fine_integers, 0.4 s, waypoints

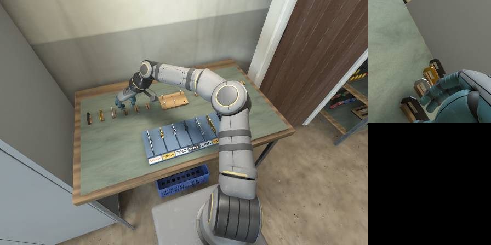R 587 190 59, 28 7 -96, -1 100 7, 20, tips 12 23 104, 20 56 105, 6 56 105. Base. Camera 11 135 623, 58 -20 -79, -32 -95 0
58702,19015,5899,-22,28591,1032,2035,1242,2279,10449,2033,5585,10481,559,5563,10493,0,0,0

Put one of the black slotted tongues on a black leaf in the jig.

59960,21045,5799,-16,28304,1027,2061,1223,2257,10450,2032,5588,10480,555,5508,10497,2,12,1
